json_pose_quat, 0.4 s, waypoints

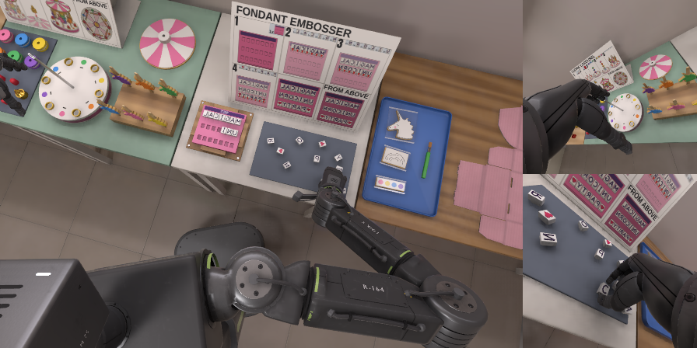R 260 -435 28, 0 0 -100, 85 -53 0, 13, tips 13 21 104, 13 57 105, 6 37 62, -8 33 55, -18 33 50. L 511 204 350, 0 0 -100, -100 0 0, 81, tips 13 10 103, 18 -89 104, 3 -90 105, -11 -90 102, -24 -88 86. Base. Camera 140 -239 909, 20 -2 -98, -17 -99 -1
{"right": {"position": [0.260, -0.435, 0.028], "rotation": [0.000, -0.875, -0.485, 0.002], "gripper": 0.013, "thumb": [0.013, 0.021, 0.104], "index": [0.013, 0.057, 0.105], "middle": [0.006, 0.037, 0.062], "ring": [-0.008, 0.033, 0.055], "little": [-0.018, 0.033, 0.050]}, "left": {"position": [0.511, 0.204, 0.350], "rotation": [0.000, 0.707, -0.707, -0.001], "gripper": 0.081, "thumb": [0.013, 0.010, 0.103], "index": [0.018, -0.089, 0.104], "middle": [0.003, -0.090, 0.105], "ring": [-0.011, -0.090, 0.102], "little": [-0.024, -0.088, 0.086]}, "base": [0.000, 0.000, 0.000]}

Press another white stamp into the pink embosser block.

{"right": {"position": [0.260, -0.434, 0.026], "rotation": [0.001, -0.875, -0.483, 0.002], "middle": [0.006, 0.036, 0.061]}}
